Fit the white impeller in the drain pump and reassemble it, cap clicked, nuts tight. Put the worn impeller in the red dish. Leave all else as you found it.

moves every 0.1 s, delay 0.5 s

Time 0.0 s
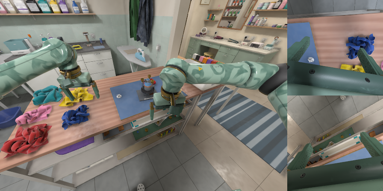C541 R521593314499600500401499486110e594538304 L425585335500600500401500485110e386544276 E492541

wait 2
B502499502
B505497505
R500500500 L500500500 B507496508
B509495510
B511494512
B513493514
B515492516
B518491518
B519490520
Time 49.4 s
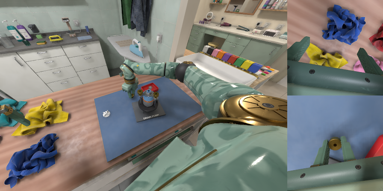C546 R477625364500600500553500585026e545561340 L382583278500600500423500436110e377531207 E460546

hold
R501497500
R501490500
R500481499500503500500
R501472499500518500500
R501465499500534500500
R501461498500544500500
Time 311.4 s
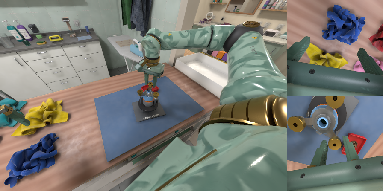C546 R507588350500600500414500551035e578527334 L382583278500600500423500436110e377531207 E460546

R500501500500554500500
R500501500500556500500
R500501500500556500500
R500501500501556500500
R500501500501556500500e500502500
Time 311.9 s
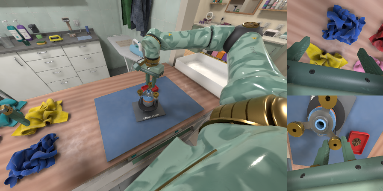C546 R507588350500600500428500569027e578527334 L382583278500600500423500436110e377531207 E460546

R500501500501557500500
R500501500501556500500
R500501500501556500500
R500501500501556500500
R500500500501556499500e500501500
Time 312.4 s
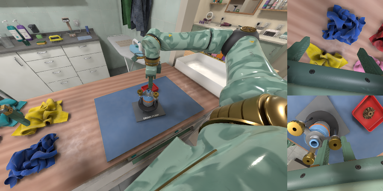C546 R507588350500600499523501597027e578530334 L382583278500600500423500436110e377531207 E460546

R500500500501555499500
R500500500501555499500
R500500500500556499500
R500500500500556499500
R500500500500555499500
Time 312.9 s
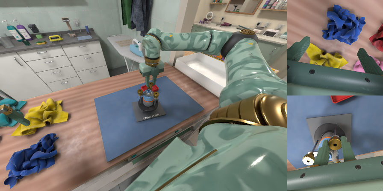C546 R507588350499600499596501529027e578532334 L382582278500600500423500436110e377531207 E460546

R500500500500555499500e499500501
R500500500500556499500
R500500500500555499500
R500500500500555499500
R500500500500552500510
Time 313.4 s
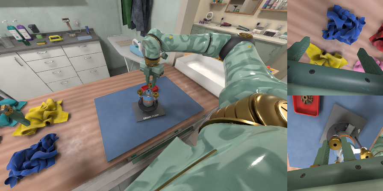C546 R507589350499600500574501432027e578534335 L382583278500600500423500436110e377531207 E460546

R500500500500533500508
R500499499500508499500
R500498499500479500500
R501499499499456500500e499494500
R501500500499446500500
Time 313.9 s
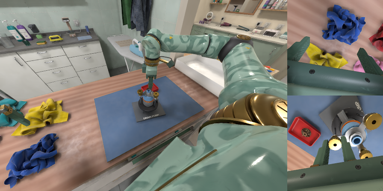C546 R507589350500600500480500402029e578536335 L382582278500600500423500436110e377531207 E460546

R500500500500445500500
R500500499500445500500
R500499499500445500500
R500499500500445500500
R501500500500444500500e501494500
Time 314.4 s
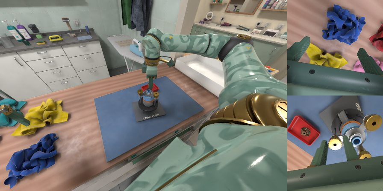C546 R507588350500600500505500400035e578535335 L382582278500600500423500436110e377531207 E460546

R501500500500444500500
R500499499500445500500
R500500499500445500500
R500500500500445500500
R501499500500445500500e500494499 Le500500500
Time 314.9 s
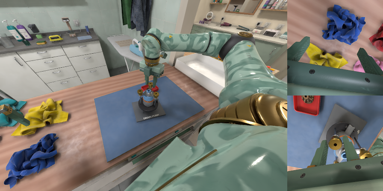C546 R507588350500600500588500453035e578534335 L382582278500600500423500436110e377531207 E460546

R500499499500444500500
R500499499499445500500
R500500500499445500500
R500500500500444500500
R501500499500445500500
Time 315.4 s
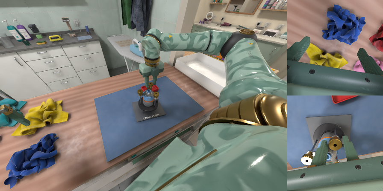C546 R507589350500600500585500552035e578532334 L382583278500600500423500436110e377531207 E460546

R501499499500445500500e499495499
R500499500500445500500
R500500500499444500500
R500500500499448500465
R501500500500468500500
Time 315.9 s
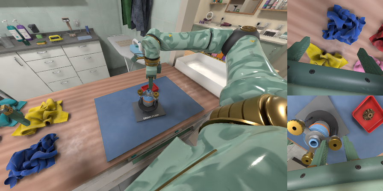C546 R507589350500600500498500600035e578530334 L382583278500600500423500436110e377531207 E460546

R501500499500492500500
R500500500500520500500
R500500500500540500500e501501500
R500500500501549500500
R500500500501551500500
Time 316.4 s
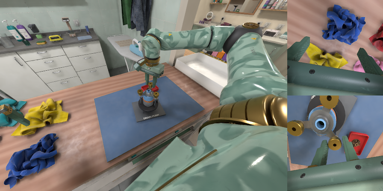C546 R507588350500600500416500555027e578527334 L382582278500600500423500436110e377531207 E460546

R500500500501551500500
R500500500501550500500e501502500
R500500500501550500500
R500500500501550500500
R500500500501550500500
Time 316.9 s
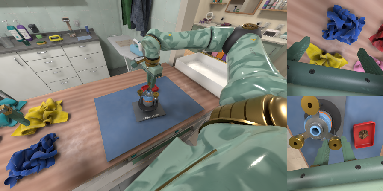C546 R507589350500600499457501590027e578528334 L382582278500600500423500436110e377531207 E460546

R500500500501550499500
R500500500501551499500e499500500
R500500500501551499500
R500500500501550499500
R500500500500551499500
